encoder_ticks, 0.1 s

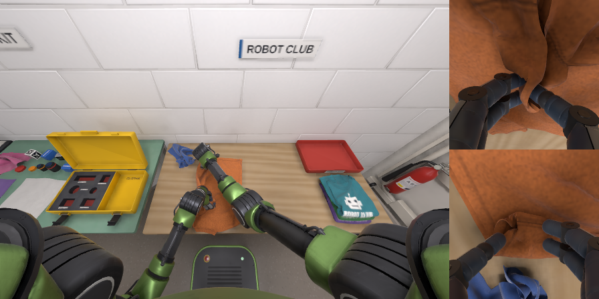R joints -35 32 58 -27 -58 -129, 628 124 45, 3 8 -100, -99 11 -2, 40, tips 0 -29 146, 12 28 147, -12 28 147. L joints -23 -22 123 -7 -60 -141, 373 70 48, 1 -31 -95, 99 13 -4, 0, tips 0 10 146, 12 -5 148, -12 -5 147. Torso joints 657. Base. Head 0 52. Camera 108 2 856, 61 0 -79, 0 -100 0
1645,2416,2707,1737,1394,583,40,0,-29,146,12,28,147,-12,28,147,1790,1799,3443,1968,1367,438,0,0,10,146,12,-5,148,-12,-5,147,657,0,0,2048,2049,2640

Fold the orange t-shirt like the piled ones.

1638,2436,2641,1714,1418,609,40,0,-28,146,12,28,147,-12,28,147,1791,1799,3443,1969,1367,438,0,0,-10,136,12,11,140,-12,8,140,657,0,0,2048,2049,2640
